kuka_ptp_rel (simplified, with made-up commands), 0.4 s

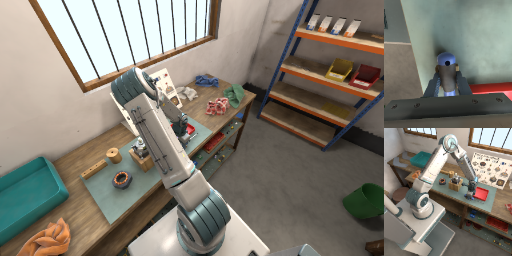R joints -1 51 -35 115 56 33 8, 459 -206 27, -1 0 -100, 99 14 -1, 33. Torso joints 589. Base. Camera -15 100 781, 53 -43 -73, -63 -77 0

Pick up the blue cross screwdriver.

PTP_REL {A1 -1.52, A2 -1.75, A3 -2.10, A4 0.45, A5 -1.44, A6 1.88, A7 1.14}
GRIP(22.6)
